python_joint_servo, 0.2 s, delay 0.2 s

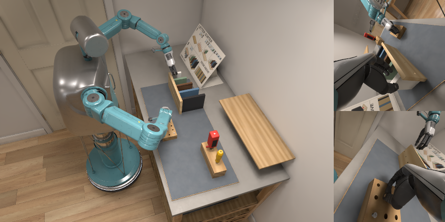R joints 94 50 -121 112 81 -21 -9, 414 -138 44, 1 4 -100, 34 94 5, 0, tips 18 37 106, 19 53 108, 6 45 65. L joints 105 44 -113 90 121 -38 -66, 556 162 161, 31 1 -95, -1 100 1, 36, tips 15 -22 124, 21 -72 125, 4 -73 125. Torso joints 326. Base. Camera 198 -1000 1219, 16 61 -78, 97 -26 0
right.servo_j([1.633, 0.878, -2.118, 1.958, 1.409, -0.359, -0.153])
right.gripper.move(0.000)
right.move_thumb(0.018, 0.037, 0.106)
right.move_index(0.019, 0.053, 0.108)
right.move_middle(0.006, 0.045, 0.065)
left.servo_j([1.832, 0.762, -1.970, 1.566, 2.106, -0.659, -1.158])
left.gripper.move(0.036)
left.move_thumb(0.015, -0.022, 0.124)
left.move_index(0.021, -0.072, 0.125)
left.move_middle(0.004, -0.073, 0.125)
torso.move(0.326)
base.move(0.000, 0.000, 0.000)

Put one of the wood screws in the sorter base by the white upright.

right.servo_j([1.667, 0.901, -2.103, 1.994, 1.424, -0.388, -0.149])
right.move_thumb(0.018, 0.039, 0.105)
right.move_index(0.019, 0.051, 0.106)
right.move_middle(0.006, 0.044, 0.067)
left.move_index(0.021, -0.073, 0.125)
